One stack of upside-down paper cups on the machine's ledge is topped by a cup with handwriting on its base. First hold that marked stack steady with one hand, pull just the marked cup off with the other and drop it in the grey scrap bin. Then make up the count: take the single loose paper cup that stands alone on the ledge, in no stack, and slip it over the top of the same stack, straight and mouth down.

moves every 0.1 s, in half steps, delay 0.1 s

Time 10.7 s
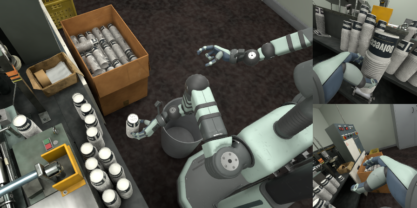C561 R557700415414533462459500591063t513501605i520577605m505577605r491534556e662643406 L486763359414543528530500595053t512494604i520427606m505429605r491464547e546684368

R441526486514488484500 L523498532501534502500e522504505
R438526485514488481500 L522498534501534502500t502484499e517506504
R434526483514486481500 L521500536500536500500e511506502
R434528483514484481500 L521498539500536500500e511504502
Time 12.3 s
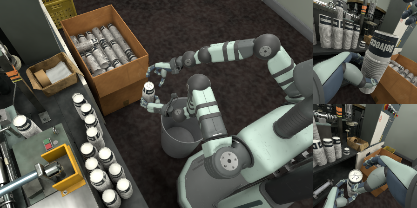C561 R505727404464584460424499565063t513501605i520577605m505577605r491534556e603655391 L501762401474542587596500528053t513494604i520427606m505430605r491464547e546684368

R474512493506494491500e477536498 L502498503
R488504496
R498500497
hold
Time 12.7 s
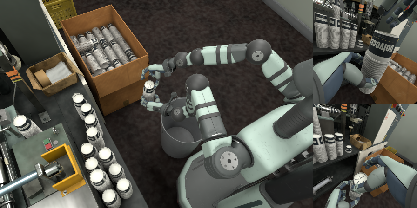C561 R501728403469587461423500563063t513501605i520577605m505577605r491534556e600660391 L501762401475542587596500527053t513494604i520427606m505430605r491464547e546684368

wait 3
R504498499
R504496499
hold
hold
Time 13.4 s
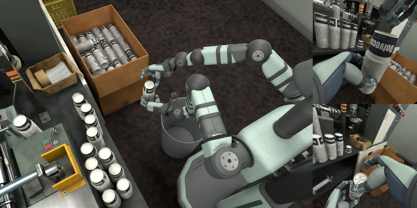C561 R501728403468587461423500563063t513501605i520577605m505577605r491534556e600659391 L501762401475542587596500527053t513494604i520427606m505430605r491464547e546684368

hold
R508512505
R511526510
R510532508
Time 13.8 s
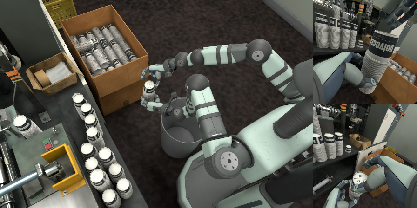C561 R502732405468587461423500563063t513501605i520577605m505577605r491534556e600661392 L501762401475542587596500527053t513494604i520427606m505430605r491464547e546684368

R505532504
R502530499
R501526497
R502514499
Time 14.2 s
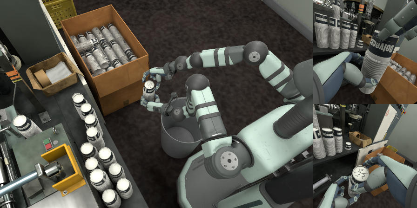C561 R502738405468587461423500563063t513501605i520577605m505577605r491534556e599665393 L501762401475542587596500527053t513494604i520427606m505430605r491464547e546684368

Re501512509
hold
R503498498
hold
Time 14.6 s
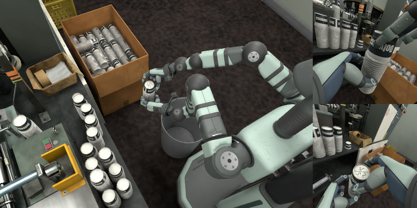C561 R502739405468587461423500563063t513501605i520577605m505577605r491534556e599665394 L501762401475542587596500527053t513494604i520427606m505430605r491464547e546684368

Rt500501500i500499500m500498500
Rt500505500i500495500m500495500
hold
Rt500505500i500495500m500495500
Rt500504500i500495500m500495500
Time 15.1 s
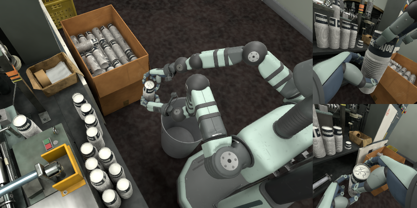C561 R502739405468587461423500563055t513505605i520573605m505573605r491534556e599665394 L501762401475542587596500527053t513494604i520427606m505430605r491464547e546684368

Rt500504500i500495500m500495500
Rt500504500i500495500m500495500
Rt500504500i500495500m500495500
Rt500502500i500499500m500499500
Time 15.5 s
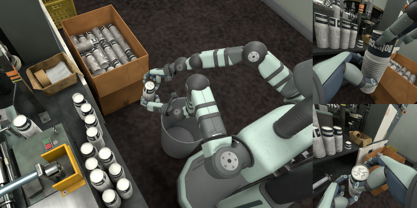C561 R502739405468587461423500563047t513508605i520567605m505568606r491534556e599665394 L501762401475542587596500527053t513494604i520427606m505430605r491464547e546684368

Rt500509499i500497499m500497499r500500498 Lt500484499i498508500m501507499
Rt501515498i500494499m500494498
Rt501516498i499493499m500493498r500500497
Rt501517498i499491499m500491498
Ri499490499m500491498r500500498
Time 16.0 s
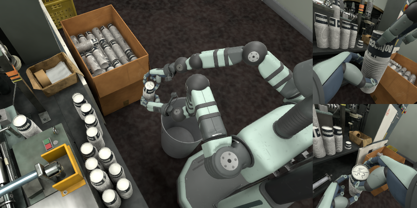C561 R502739405468587461423500563043t512512604i520567605m505567605r491534553e599665394 L501762401475542587596500527052t512493604i519427606m506430605r491464547e546684368

Rm500490498r500500498
Rt502515498r500500498
hold
Ri499492499m500492498r500500498
R502492499
R502484499
R502472499t502516498m499492499r500501498
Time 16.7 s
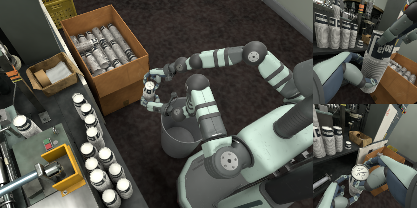C561 R502738405468587462423500563043t512511604i520566605m506566605r491534550e600665394 L501762401475542587596500527049t513492605i519428606m506431605r491464547e546684368

R502462499 Li500509499m499507499
R503460498 Lt501490499i501509499m499506499
R503458498 Lt501498500m499504500r500501501
R503456498t504517497r500501499 Lt501499500i501505499m500504500
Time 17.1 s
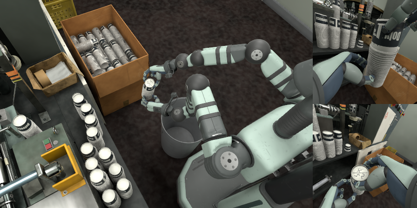C561 R502729405468587462423499563043t511511605i520566605m505567605r491535548e601660393 L501762401475542587596500527029t513480604i519438605m505439604r491464547e546684368

R503456498 Lt500497500i500502500
R503458498 Li500501500m500503500r500500501
R502462499 Lt500496499i500501500
R502476499 Lt501496499i500502500m500503500
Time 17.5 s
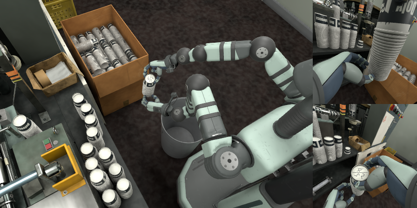C561 R502722405468587462423500563043t512511604i520566605m505567605r491536547e603656391 L501762401475542587596500527025t512479604i519440605m505442604r491464548e546684368

Lt501496499i500503500m500503500
Lt501495500i500503500m500503500
Lt500497500r500500499
hold
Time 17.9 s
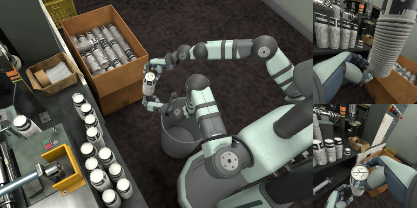C561 R502720405468587462423500563043t513511604i520566605m505567605r491536547e603655391 L501762401475542587596500527018t513475603i519443605m505446604r491464549e546684368

L502498496t500500501
R502498499 L505500492t500510502i501492502m500491502r500501502
L505500490t500523502i501479502m500476502r500501504
L506500487t501528501i500474501m500472502r500501505
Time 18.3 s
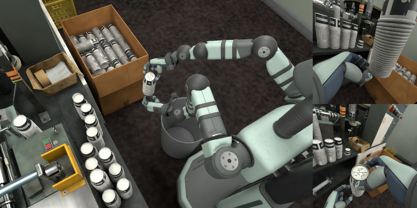C561 R502720405468587462423500563042t513511604i520566605m505566605r491536547e603655391 L502763400475542587596500527025t512478605i520439606m505442605r491465549e546685368

L505500485t500525499m500477499r500501505
L505500485i500489498r500501504
L506498487
L506492487
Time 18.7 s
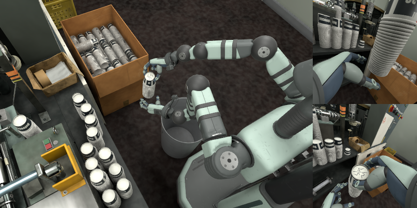C561 R502720405468587461423500563042t514512604i520566605m505566605r491536547e603655391 L502763397475542587596500527078t512506604i520416606m505415605r492466555e547686368

L504482488i500498499
L503470493
Rt500516498r500501500 L502462496
L502458496
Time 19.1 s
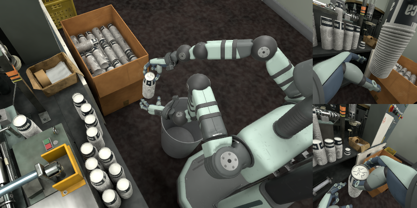C561 R502720405468587461423500563042t514512604i520566605m505566605r491536547e603655391 L503758396475542587596500527078t512507604i520418606m505415605r491466555e547681368

L502458496
L502458496
L502458496
L501460497
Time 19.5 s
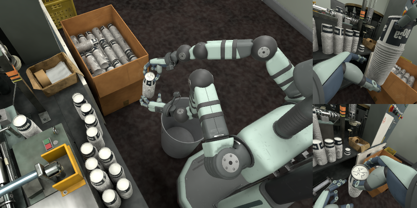C561 R502720405468587461423500563042t514511605i520566605m505566605r491537547e603655391 L503749395475542587596500527078t512507604i520418606m505415605r491466555e547671366

L502466499
Rt499516497m501492498 L503480498
hold
hold
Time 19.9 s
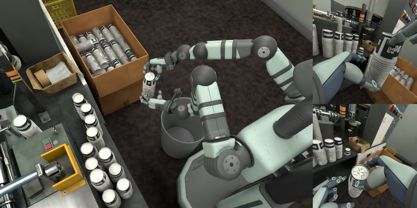C561 R502720405468587461423500563042t513512604i520566605m505566605r491537547e603655391 L503744395475542587596500527078t512507604i520418606m505415605r491466555e547667365

hold
L498500508507500503500
L496502517513500506500
L497504521514500507500
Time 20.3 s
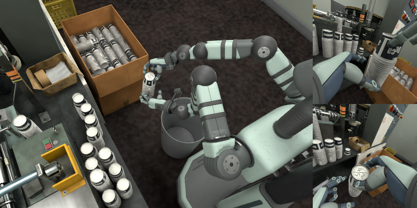C561 R502720405468587461423500563042t512512604i520566605m506566605r491537547e603655391 L502744397475538589596500527078t512507604i520418606m505415605r491466555e548670366

L497504521514500507500
L498500518510502505500
L496498517507500503500
Rt502516498 L496496517503500501500
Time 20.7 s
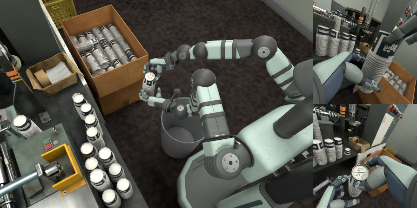C561 R502720405468587461423500563042t512512604i520566605m506566605r491537547e603655391 L501744401474530592596502527078t512507604i520418606m505415605r491466555e549675368

L498498516
L498496508
hold
hold
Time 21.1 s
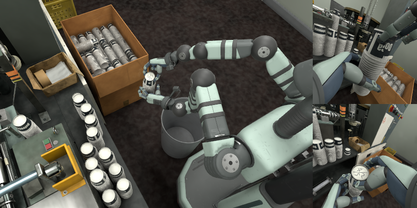C561 R502720405468587461423500563042t513511604i520566605m506566605r491537547e603655391 L500744404474529592596502527078t512507604i520418606m505415605r491466555e549674367

hold
Lt500496500i500498499m500504500
Lt500494500i500499499m500505500
Li500499499m500505500
Lt500495500i500498499m500505500
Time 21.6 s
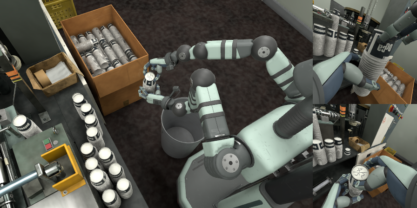C561 R502720405468587461423500563042t513511604i520566605m506566605r491537547e603655391 L500744404474530592596502527070t512502604i519420607m505419605r491466555e549674367

Lt500495500i500497498m500505500
Lt500494500i501497498m500505500
Lt500495500i501492498m500505500
Lt501500500m500505500
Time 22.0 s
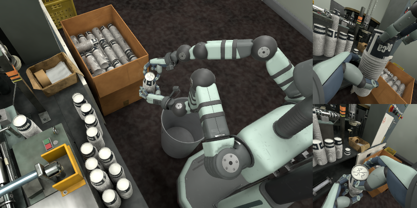C561 R502720405468587461423500563042t513511604i520566605m506566605r491537547e603655391 L500744404474530592596502527063t512497604i520419607m505425605r491466555e549674367

R503498498 Lt500501500m500502500
Lt501492500i500501500m500503500
Lt501482500i499507502m500505500r500500498
Lt501476498i499510502m500509499
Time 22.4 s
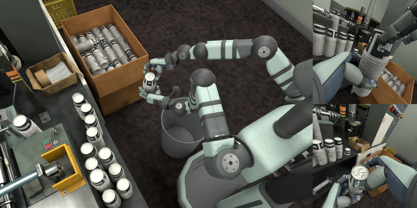C561 R502720405468587461423500563042t513512604i520566605m506566605r491537547e603655391 L500744404474530592596502527060t512494605i520418606m505425605r491466554e549674367

Lm500510499r500500497
Li500506501m500514498
Lm499515498r500500498
Lr500500498
Lr500500498
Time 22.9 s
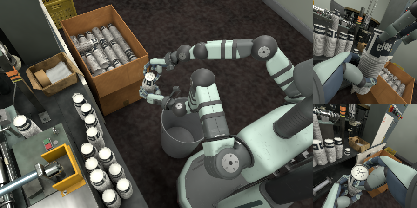C561 R502720405468587462423500563042t513512605i520566605m506566605r491537547e603655391 L500744404474530592596502527057t512492605i520422607m505424605r492466551e549674367

R503494498
R503488498 Li500503500r500499498
R503482498
R503478498
R502482496t503515497m499493498 Lr500499498
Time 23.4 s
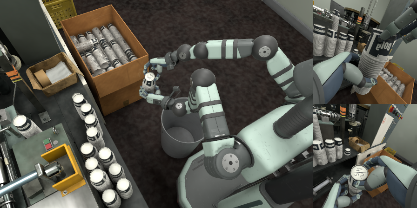C561 R503718405468587462423500563039t512513605i520566605m506564605r491537547e604654391 L500744404474529592596502527056t513492605i519422607m505425605r491465549e549674367

Rt504515497i499489498m499492498
Rt503508499i500491499m500496500
R502500499t501499501i500496500m500500501r500499501 Lt496483498r500499499
Rt499499501m500501502r500499502
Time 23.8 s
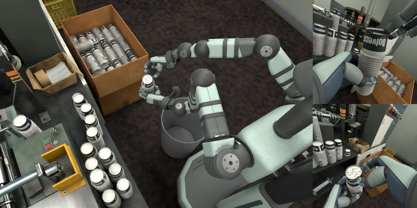C561 R503716405468587461423500563020t514524603i519557604m505556604r491536547e604653390 L500744404474530592596501527056t516491605i519421607m504425605r491464547e548674367

R502496499t499498501i500502501m500502501
R504490499t499491501i501509501m500509501r500499504 Lt495483498m501515498
R504484502t500483501i501517501m500517501r500499505 L502498499497500499500
R502480503t501481500i501518500m500518500 L502498499492500498500
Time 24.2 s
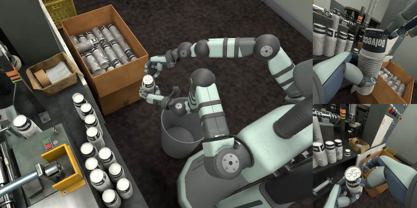C561 R503715405468587461423500563031t512518604i520562605m505561605r491535550e604652390 L500744404474530592596501527056t513492605i519422607m504424605r491464547e548673367

R501478504r500499504 L501498497489498498500
R498480504 L501496497488498496500
R498484504m500502500 L502496499487500494500
R498492501 L502498499490500495500t501482498m501515498
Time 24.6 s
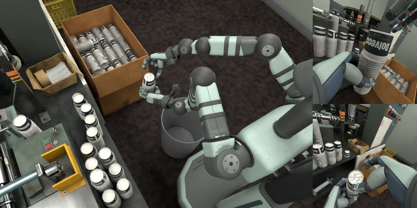C561 R502711406468587461423500563062t513502604i520577605m505577605r491534555e604652390 L500744404474538589596501527056t510492604i520422607m505424605r491464547e546667365

L502498499493500497500
hold
hold
Lt503482498
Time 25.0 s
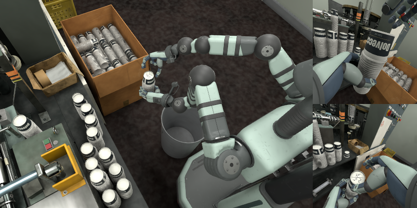C561 R502710406468587461423500563063t513501604i520577605m505577605r491534555e604652390 L500744404475542587596500527056t510492604i520423607m506424605r491464547e546665364

L502498499500500500500
hold
hold
R498510497504500502500
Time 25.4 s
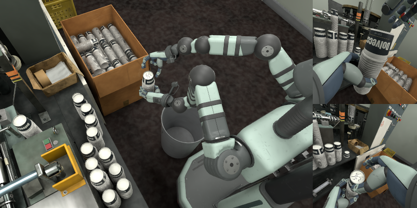C561 R502710406468587461423500563063t513501604i520577605m505577605r491534555e604652390 L500744404476542587596500527056t512492605i520422607m506424605r491464547e546665364

R493520497507500503500
R492528495506500501500
R494526499504500502500
R500526500
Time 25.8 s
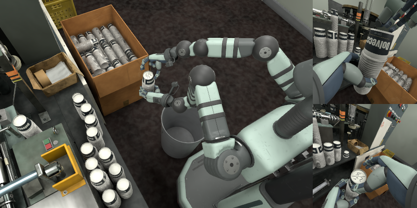C561 R500716406467588465423496563063t513501604i520577605m505577605r491534555e602655389 L500744404476542587596500527056t512492605i520422607m506424605r491464547e546665364

R502526499
R502526499
R502526499
R502516499
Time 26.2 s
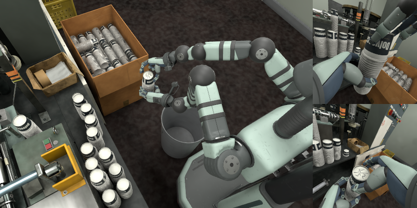C561 R500721406467588465423496563063t513501604i520577605m505577605r491534555e601658390 L500744404476542587596500527056t512492605i520422607m506424605r491464547e546665364

hold
hold
Rt500503500i500497500m500498500
Rt500506500i500494500m500495500
Rt500506500
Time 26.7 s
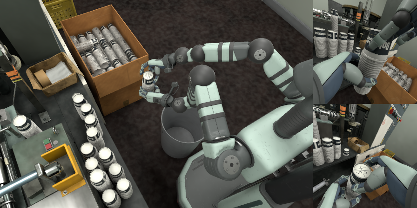C561 R500723406467588465423496563059t513504604i520575605m505575605r491534555e601658390 L500744404476542587596500527056t512492605i520422607m506424605r491464547e546665364

Rt500506500i500494500m500495500
Rt500505500i500494500m500495500
Rt500505500i500494500m500495500
Rt500500501i499500500m500495500
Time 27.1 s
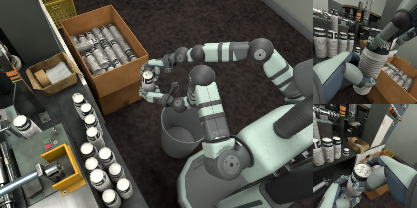C561 R500723406467588465423496563049t513508604i521569605m505570605r491534555e601658390 L500744404476542587596500527056t512492605i520422607m506424605r491464547e546665364

Rt500502500i499499500m501500500
Rt500510500i499496500m500498500r500500499
Rt501518498i499492500m500495499r500500497
Rt501521497i499490499m500491498
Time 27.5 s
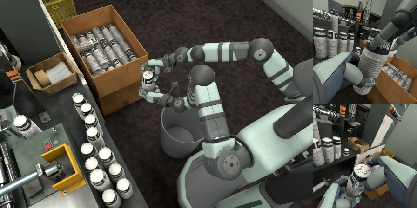C561 R500722406467588465423496563047t513509605i520568605m505569605r491534554e601658390 L500744404476542587596500527056t512492605i520422607m506424605r491464547e546665364

Rt501519497m500491498
Rt501519497i499488499m500490498r500500498
Rt501519497r500500498
Rr500500498
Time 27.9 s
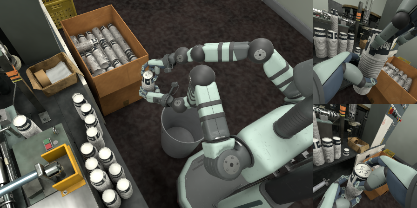C561 R500722406467588465423496563044t513511605i520567606m505568605r492534551e601658390 L500744404476542587596500527056t512492605i520422607m506424605r491464547e546665364

Rr500500498
R503492498
R503486498i499490498r500501498
R502482499
R502480499
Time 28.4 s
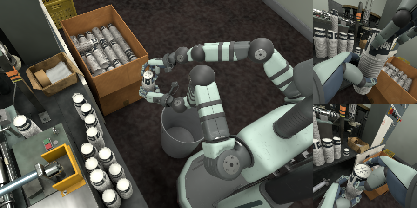C561 R500721406467588465423496563044t512511605i520566606m505567605r491534549e601657390 L500744404475542587596500527056t513492605i520422607m506424605r491464547e546665364

hold
Rt503519497r500501499
R503494501 L503502498
hold
R502494499
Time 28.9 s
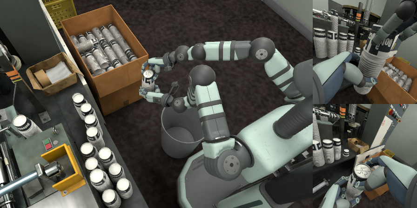C561 R500720406467588465423496563043t512511605i520566605m505567605r491536547e601656390 L500744404475542587596500527056t514492605i520422607m507424605r491464547e546665364

R502488499
R503480498
R503476498
R503474498
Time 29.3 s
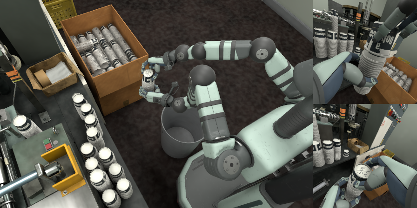C561 R500717406467588465423496563041t512512605i519566605m505566605r491536547e602655389 L500744404475542587596500527056t514492605i520422607m507424605r491464547e546665364

R504468499
R504462499
R503460498t503519496i500489499m499490498
R503458498
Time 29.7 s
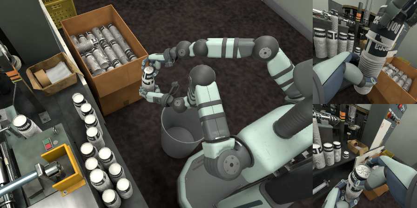C561 R500711406467588465423496563038t513514604i519565605m505565605r491536547e603652388 L500744404475542587596500527056t514492605i520422607m506424605r491464547e546665364

R503462498 Lt497482498m499515498
R503468498t501518496i499491498m500491498
R503482498t500517496i499491498m501490498
Rt499514497i499495499m501489498
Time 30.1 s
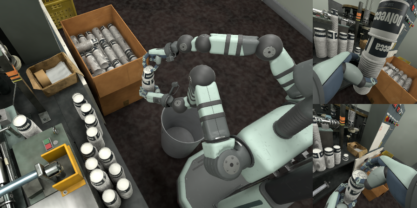C561 R500704405467588465423496563024t515523603i519555604m504562605r491536547e604649387 L500744404476542587596500527056t512492605i520422607m506424605r491464547e546665364

R502502499t500510498i500496500r500501499
Rt500506499i500495500m500495499
Rt500503500
R503498498t499498502i500499501m500499501r500499501 Lt502482498i501502501
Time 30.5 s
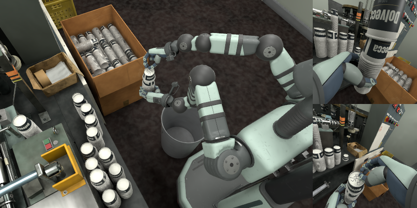C561 R500703406467588465423496563001t514537600i519549603m505551603r491537547e604650387 L500744404476542587596500527056t511492604i520422607m506424605r491464547e546665364

Rt499499501i500499500m500498501
R502498499t500501500i500497500m500497500r500499502
Rt500505498i500495499m500495499r500500501
Rt501506498m500495499
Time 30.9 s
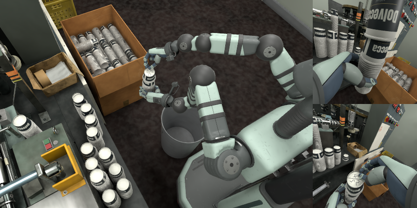C561 R500703406467588465423496563000t514536601i519547604m505549603r491536548e604650387 L500744404475542587596500527057t512492605i520421607m506425605r491464547e546665364

Rt500502500i500498500m500498500 Li500505501
Rt500499501i500499500r500500499
R503494498t500493502i500505501m500506501r500500501
R503488498t499477504i502519502m500519503r500499504
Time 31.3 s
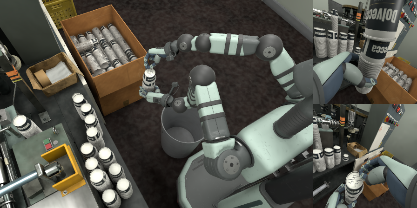C561 R500703406467588465423496563000t514537601i520546604m505547603r491536548e604650387 L500744404475542587596500527057t512493605i520421607m506425605r491464547e546665364

Rt499465503i501528502m500530502r500498506
R503494501t499468501i500527500r500498506 Lt502481498m499513498
Ri499518499m500517499r500499504
hold
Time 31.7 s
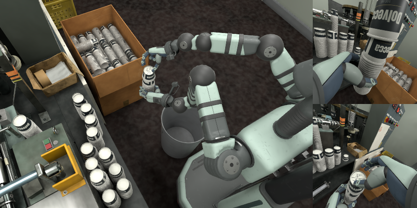C561 R500702406467588465423496563057t513505605i521574606m505575606r492534554e604649387 L500744404476542587596500527057t512493605i521421607m505425605r491464547e546665364

hold
hold
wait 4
Li499505501
hold
